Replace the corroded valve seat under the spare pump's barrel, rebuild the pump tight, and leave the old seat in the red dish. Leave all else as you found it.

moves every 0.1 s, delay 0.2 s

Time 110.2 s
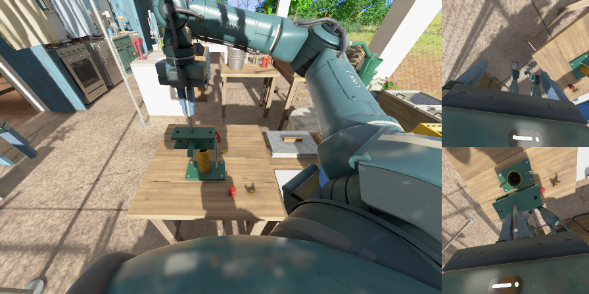C544 R479557341499600500599501484009e552518336 L380565296501600499581500558110e381519221 E465543

R507497523
R506496519
R505495513
R503496508
hold
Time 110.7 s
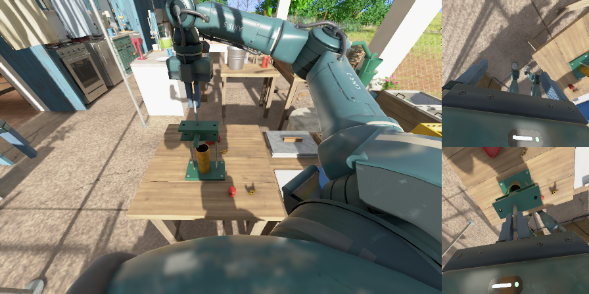C544 R482557352499600500599501484009e553520336 L380565296501600499581500558110e381519221 E465543

hold
hold
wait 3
R501495498
R501497498
R500500498
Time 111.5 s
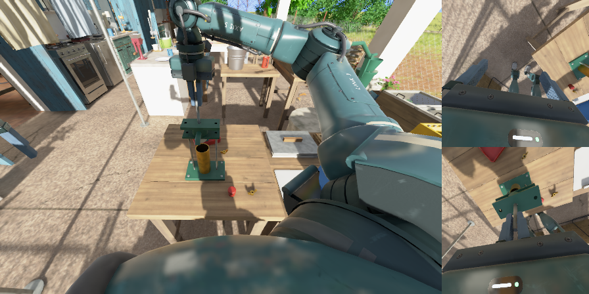C544 R483558355499600500599501484009e553520337 L380565296501600499581500558110e381519221 E465543

R500502499
R500502499499500500500
R500501499
R500501499
R501501499
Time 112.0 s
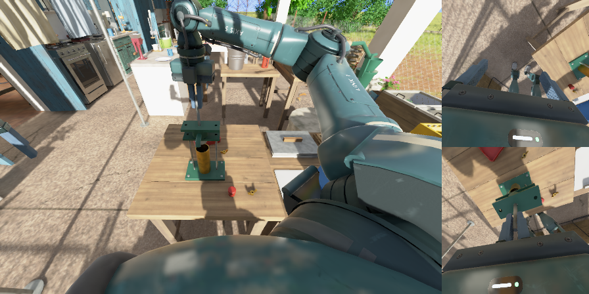C544 R483560354499600499599501484009e554521337 L380565296501600499581500558110e381519221 E465543

R501501499
R500501499
R500501499e500499500
R500495499
hold
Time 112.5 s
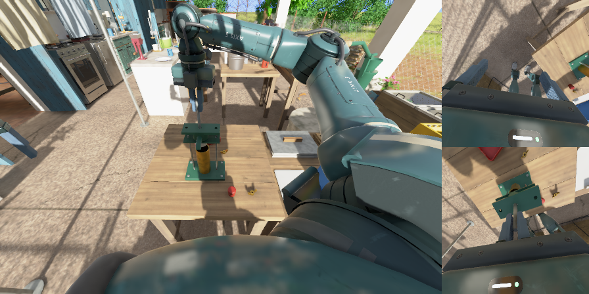C544 R483563354499600499599501484009e554522337 L380565296501600499581500558110e381519221 E465543

hold
R500496499
hold
hold
R501496501
R501496502
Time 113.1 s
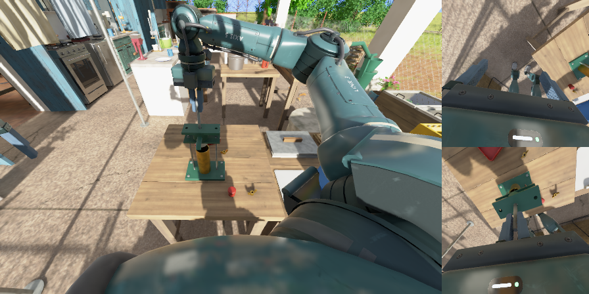C544 R483563354500600499599500484009e554522337 L380565296501600499581500558110e381519221 E465543

R500496501
R498496500
R497495499
R498495498
R499495498501500501500
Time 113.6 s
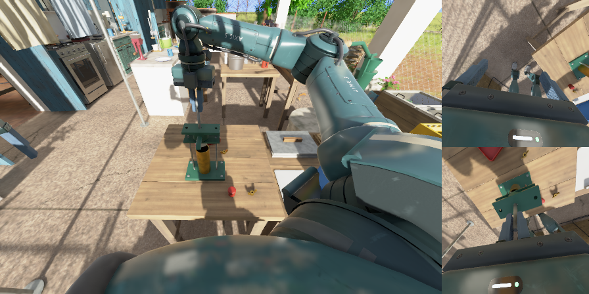C544 R483563355499600499599500484009e554522337 L380565296501600499581500558110e381519221 E465543

R499495498
hold
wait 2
R501495499
R501497499
R501499499
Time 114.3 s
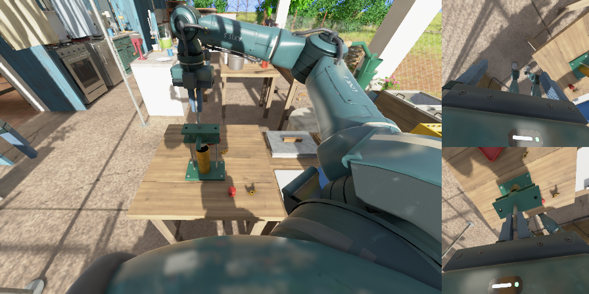C544 R482563355500600500599500484009e554522337 L380565296501600499581500558110e381519221 E465543

R500501499
R500502499
R500501499
R500501499499500501500
R500501499
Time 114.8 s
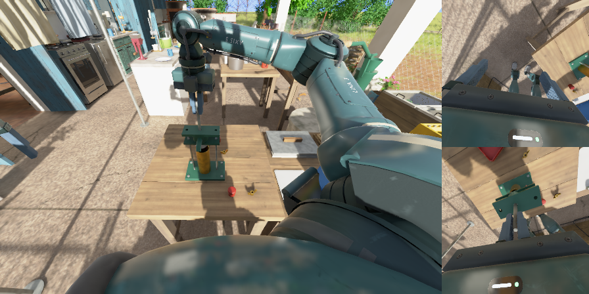C544 R483565355499600500599501484009e555523337 L380565296501600499581500558110e381519221 E465543

R500501499
R500501499
R500501499
R499501499
R499501499
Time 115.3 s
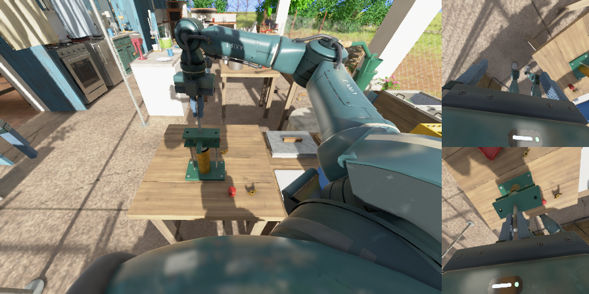C544 R483568355499600499599501484009e555525337 L380565296501600499581500558110e381519221 E465543

R500501499
R500501499
R500502499
R499502499
R499501499
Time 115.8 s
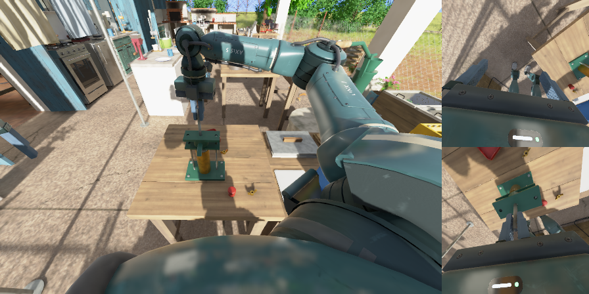C544 R483571355499600499599501484009e556526338 L380565296501600499581500558110e381519221 E465543

R499501498
R500500498
R500498499
hold
hold
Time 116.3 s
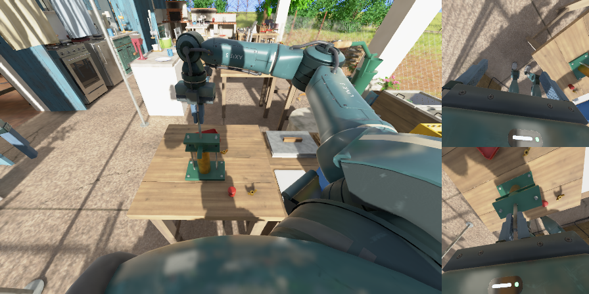C544 R483574355499600499599501484009e556527338 L380565296501600499581500558110e381519221 E465543

R499500499
R499506499
R499510499
R499516499
R499527499
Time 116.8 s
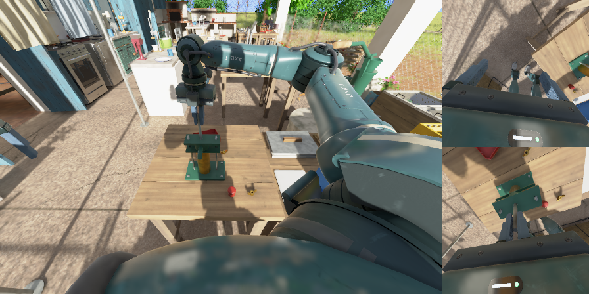C543 R483576355499600500599501484009e556528338 L380565296501600499581500558110e381519221 E465543

R499533499
R499528499
R499519499
R499510499
hold
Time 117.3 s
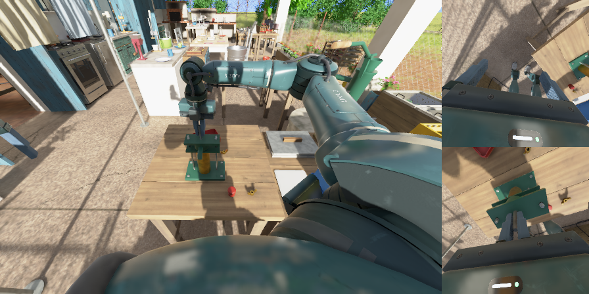C544 R483589355499600500599501484009e556533339 L380565296501600499581500558110e381519221 E465543

R500502498
hold
R499502499
hold
R500496500500500500500
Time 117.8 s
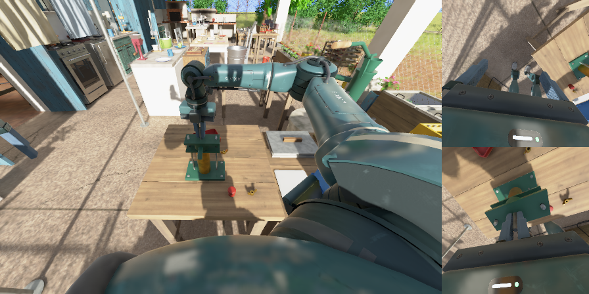C543 R483590355499600500599501484009e556534339 L380565296501600499581500558110e381519221 E465543

hold
hold
R500501500500500501500
R500504500500500500521
hold
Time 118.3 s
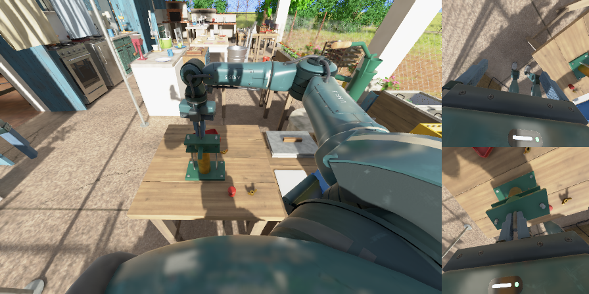C543 R483589355499600500599501484009e556533339 L380565296501600499581500558110e381519221 E465543

hold
hold
hold
R500496499500500501500
R500489499
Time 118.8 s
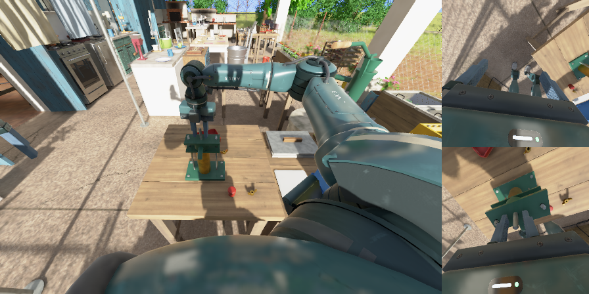C543 R483590355499600500599501484030e556534339 L380565296501600499581500558110e381519221 E465543

R500478499
R501469499
R508471495500502500500
R518479490500504500500
R529494484500507500500
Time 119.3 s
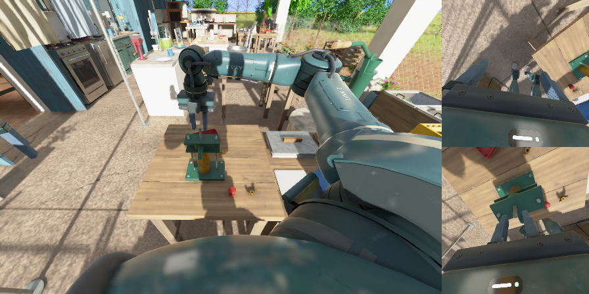C543 R483579354498600500599502484030e557531339 L380565296501600499581500558110e381519221 E465543

R536508480500509500500
R539520478499510499500
R536528479499511499500
R534533481500512500500
R532536482500512500500
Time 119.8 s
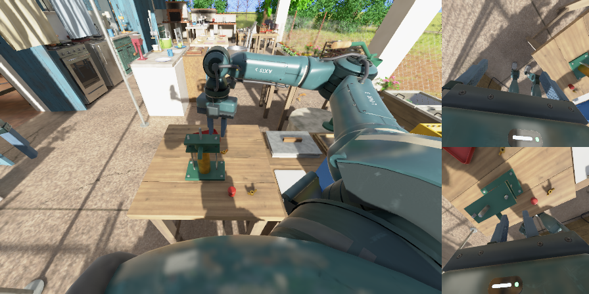C543 R500582344498600500595501469030e573532334 L380565296501600499581500558110e381519221 E465543

R530538483499512500500
R528540484499512499500
R526541484500511499500
R526542485500511500500
R525542486500511500500
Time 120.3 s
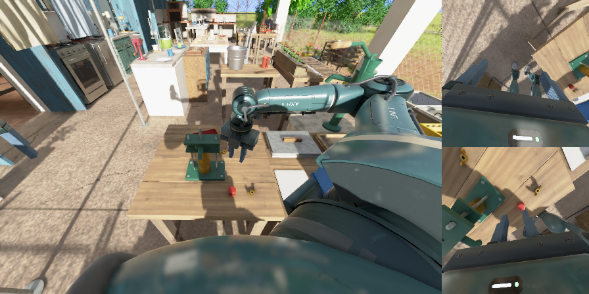C543 R517603335499600500585501448030e590540326 L380565296501600499581500558110e381519221 E465543

R524542486500511500500
R522540487500510500500
R520537489500508500500
R514527492500505500500
R509517495500503500500
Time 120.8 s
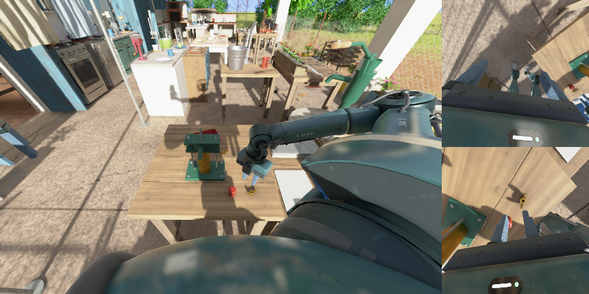C543 R530625327499600500574501432030e600544317 L380565296501600499581500558110e381519221 E465543

R505508497500502500500
hold
R500500500
hold
hold
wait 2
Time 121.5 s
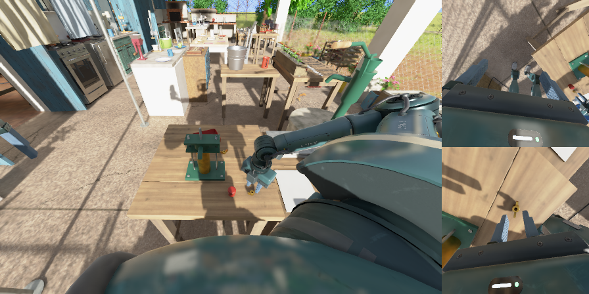C543 R534632325499600500570501429030e601545316 L380565296501600499581500558110e381519221 E465543

R499501501
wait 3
R501505500
R501512500
R501520499e491502509
R500523499e489503510
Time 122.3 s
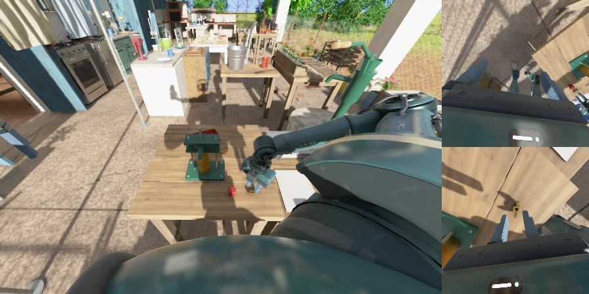C543 R534633325499600500570501429030e601545316 L380565296501600499581500558110e381519221 E465543

R500518501500499500500
R501512500
R500505500
hold
hold
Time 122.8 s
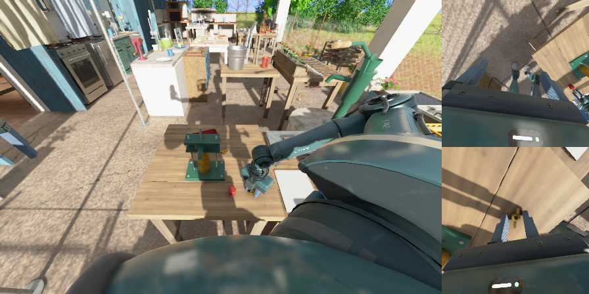C543 R534642325499600500571501430030e597547320 L380565296501600499581500558110e381519221 E465543

R500500500500500500470
hold
hold
hold
hold
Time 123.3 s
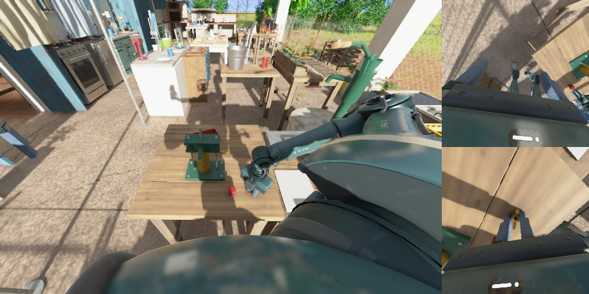C543 R534643325499600500571501430016e597547320 L380565296501600499581500558110e381519221 E465543

hold
R500498500
R499490500
R498479502
R493466506
R488455510500501499500
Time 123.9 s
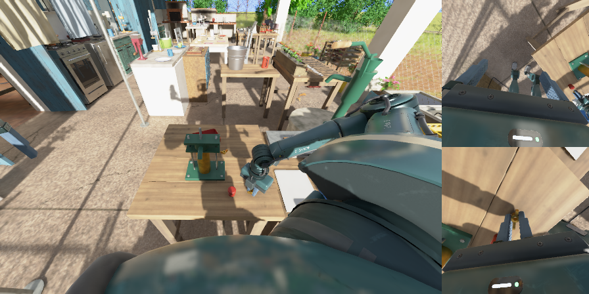C544 R533640325499600500571501430016e597546319 L380565296501600499581500558110e381519221 E465543

R483451513
R480453515
R477454517
R476455519499501500500
R474457521
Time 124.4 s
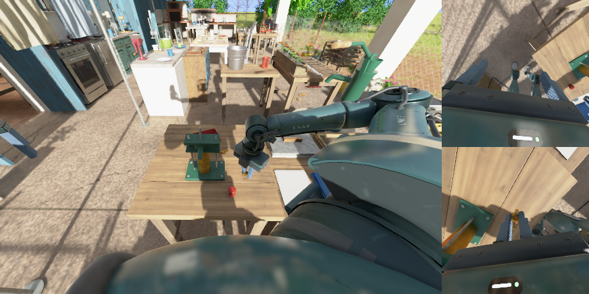C543 R525615332500600500570500429016e598543319 L380565296501600499581500558110e381519221 E465543

R472459522e475487518
R470461523e471485519
R468465525e470487518
R467475526e467489517
R468484526
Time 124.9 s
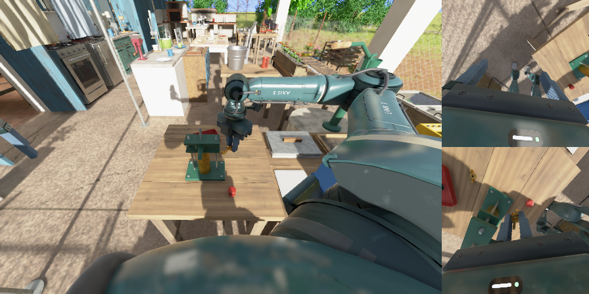C543 R510593344500600499570500428016e585537329 L380565296501600499581500558110e381520221 E465543

R476494519
R485501512501500501500
R493503506
hold
R500500500
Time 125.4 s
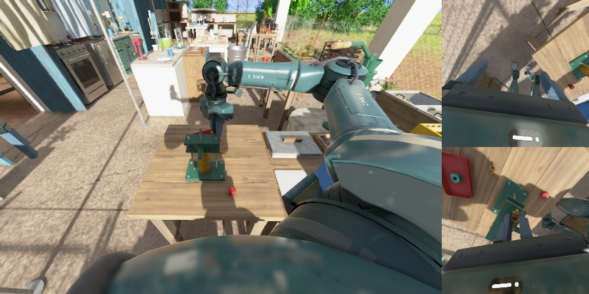C543 R497588354499600500570500428016e570534336 L380565296501600499581500558110e381519221 E465543

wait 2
R500502500
R500505500
R501506499
R501506499
R500506500
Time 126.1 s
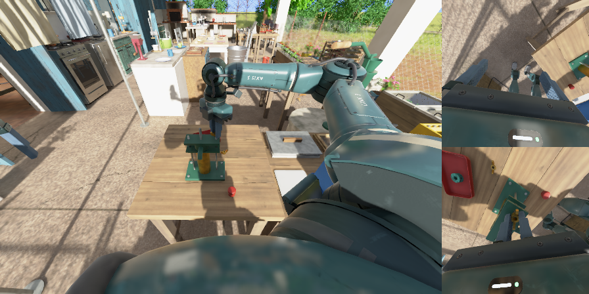C543 R497589354499600500570501428016e570534336 L380565296501600499581500558110e381520221 E465543

R500504500
hold
R500500500
hold
hold
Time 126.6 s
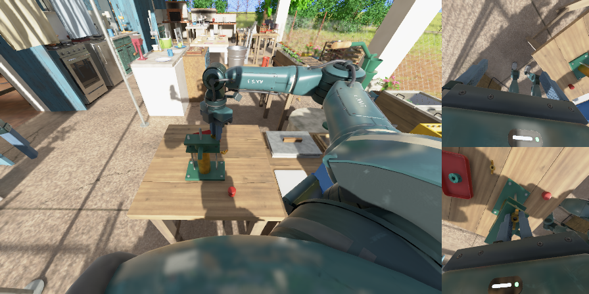C543 R497591354499600500570501428016e570535336 L380565296501600499581500558110e381520221 E465543

R500500500499500500514
hold
hold
hold
R500496500
R500488500
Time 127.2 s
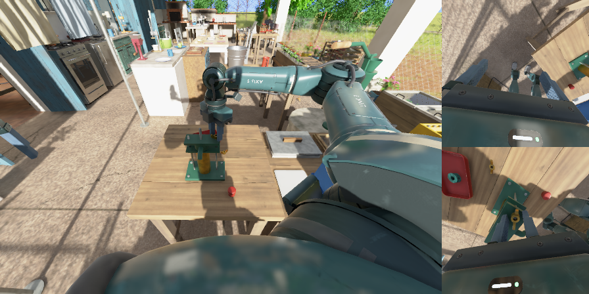C543 R497591354499600499570500428030e570535336 L380565296501600499581500558110e381520221 E465543

R501481502
R502478506
R505482516
R509492529
R511506538
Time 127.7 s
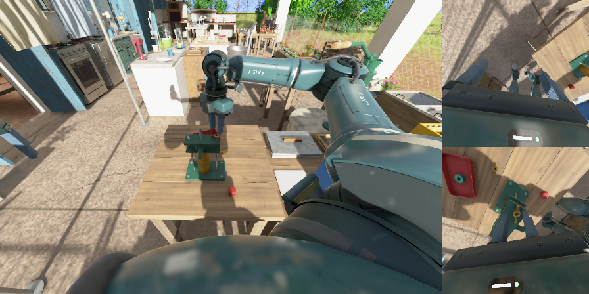C543 R498583356499600499570500428030e570533336 L380565296501600499581500558110e381520221 E465543

R512521539
R510533534
R508540528501500500500e495510502
R506545521
R505548515
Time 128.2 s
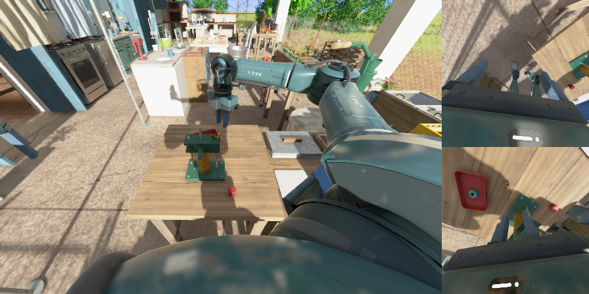C543 R503592375499600499570500428030e568536336 L380565296501600499581500558110e381519221 E465543

R503549512
R502550509
R502547506
R502543505501500500500
R501534505
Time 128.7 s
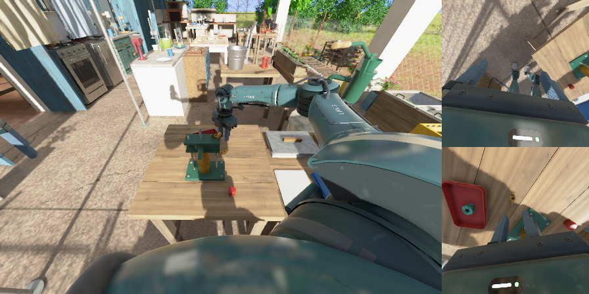C543 R506618382500600499570500429030e564544338 L380565296501600499581500558110e381519221 E465543

R501523505
R501511503
hold
hold
hold
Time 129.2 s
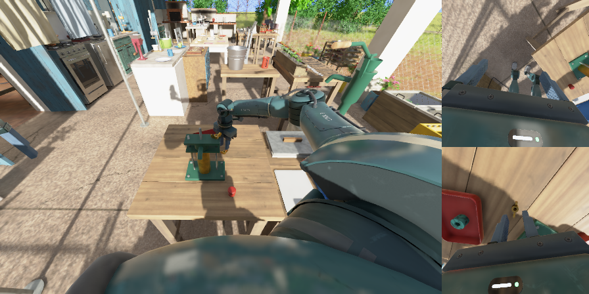C543 R506632384500600500570500429030e560551338 L380565296501600499581500558110e381519221 E465543

R500506501
R500513501
R499520500
R499523500
R500520499
R500513500
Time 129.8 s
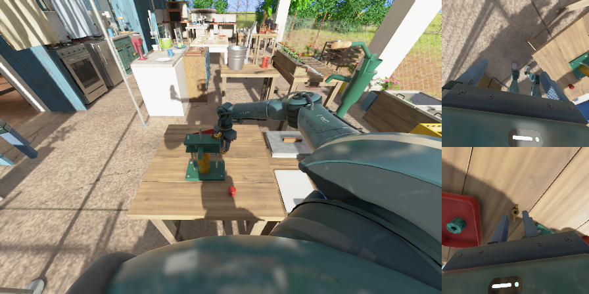C543 R506637384499600500570500429030e558554338 L380565296501600499581500558110e381519221 E465543

hold
R499501500
R500500500
hold
hold
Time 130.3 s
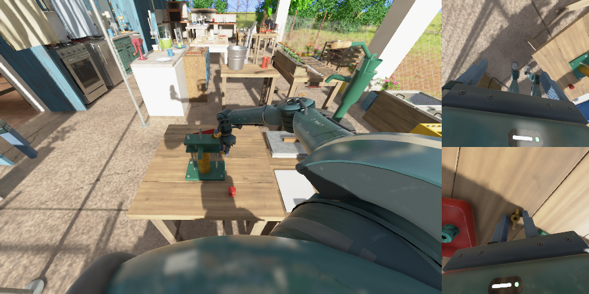C543 R506643384500600500570500429030e556557337 L380565296501600499581500558110e381519221 E465543

hold
R500500500500501500470
hold
R500500500500500500500
hold
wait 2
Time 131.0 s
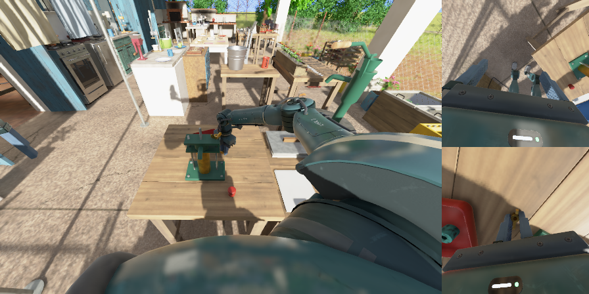C543 R506643384500600500570500428016e556557337 L380565296501600499581500558110e381519221 E465543

R499495500
R499487500
R494474502
R487461503
R480455503e492479504
R476453503e487478504
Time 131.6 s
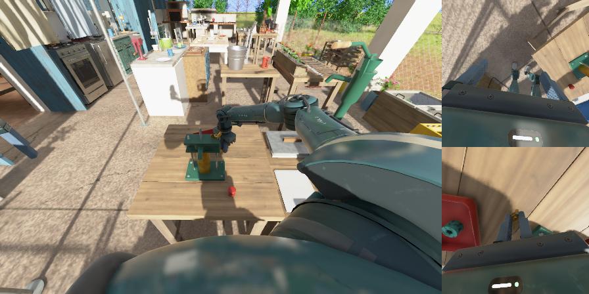C543 R505637385499600500570501428016e557554338 L380565296501600499581500558110e381519221 E465543

R474454501
R473455499
R472457495500501500500
R471457492
R471459486
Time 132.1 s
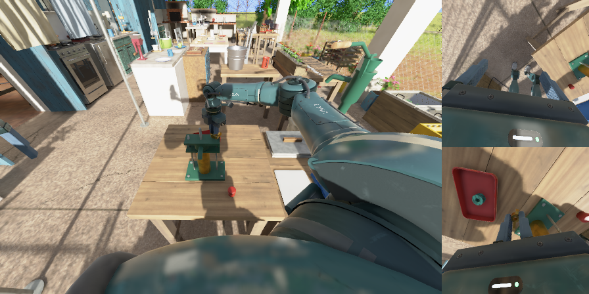C543 R492612386499600500570501428016e550544340 L380565296501600499581500558110e381519221 E465543

R471462480
R473468471
R477475462499500500500
R483485457
R490494457
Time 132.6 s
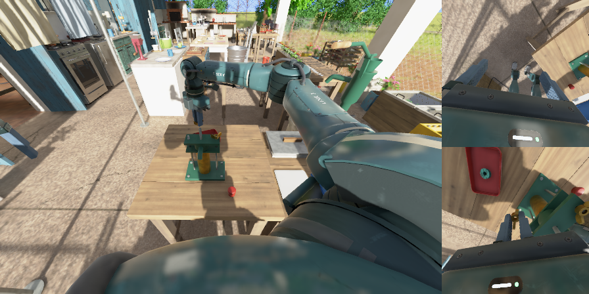C543 R476591376499600501569501428016e542535340 L380565296501600499581500558110e381519221 E465543

R496500464
R498502476
R499502487
hold
hold
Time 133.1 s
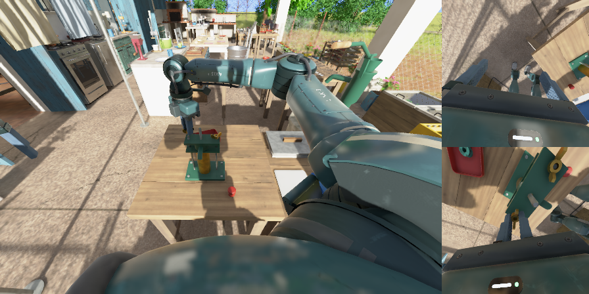C543 R471587356499600500569501427016e544532340 L380565296501600499581500558110e381519221 E465543

hold
hold
hold
R500502500
R500505500
R500506500
